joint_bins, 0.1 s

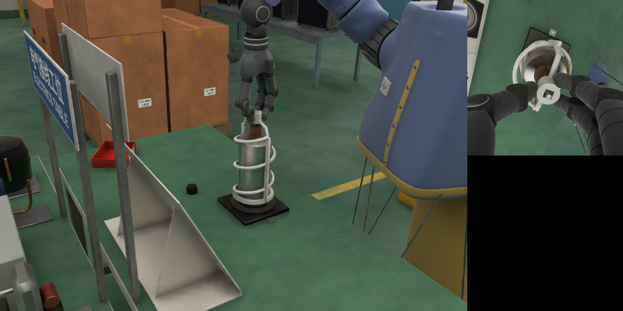R joints 134 20 -110 124 -65 34 -27, 549 5 292, -3 -3 -100, -76 -65 4, 16, tips 0 -19 175, 15 20 177, -15 19 177. Torso joints 537. Camera 807 1102 720, -16 -88 -44, -98 17 1

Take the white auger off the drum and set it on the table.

131 128 130 126 126 133 126 3 128 128 128 128 128 128 128 128 128 128
